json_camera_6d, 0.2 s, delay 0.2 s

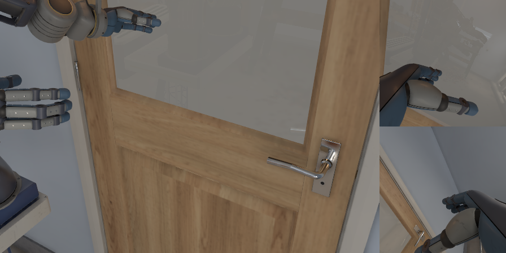R -194 -48 556, 60 -22 77, 80 27 -54, 81, tips 13 -10 103, 18 89 104, 3 90 105, -11 90 102. L -79 -212 928, 94 25 22, 8 46 -88, 81, tips 33 -1 105, 18 -94 102, 3 -95 105, -11 -92 102. Camera 1611, -1 -84 -55
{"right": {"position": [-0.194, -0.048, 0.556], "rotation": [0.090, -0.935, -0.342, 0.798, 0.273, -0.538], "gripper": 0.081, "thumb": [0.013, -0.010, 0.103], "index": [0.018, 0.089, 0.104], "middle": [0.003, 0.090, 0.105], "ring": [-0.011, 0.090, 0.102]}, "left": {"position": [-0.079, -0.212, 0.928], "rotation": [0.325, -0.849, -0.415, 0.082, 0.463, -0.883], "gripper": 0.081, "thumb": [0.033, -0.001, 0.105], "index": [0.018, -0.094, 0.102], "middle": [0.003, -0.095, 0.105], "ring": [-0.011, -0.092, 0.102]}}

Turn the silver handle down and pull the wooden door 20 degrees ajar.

{"right": {"position": [-0.194, -0.048, 0.556], "rotation": [0.089, -0.936, -0.342, 0.797, 0.273, -0.539], "gripper": 0.081, "thumb": [0.013, -0.010, 0.103], "index": [0.018, 0.089, 0.104], "middle": [0.003, 0.090, 0.105], "ring": [-0.011, 0.090, 0.102]}, "left": {"position": [-0.079, -0.212, 0.928], "rotation": [0.324, -0.850, -0.415, 0.082, 0.463, -0.883], "gripper": 0.024, "thumb": [0.050, -0.085, 0.063], "index": [0.022, -0.119, 0.084], "middle": [0.003, -0.126, 0.088], "ring": [-0.015, -0.119, 0.084]}}
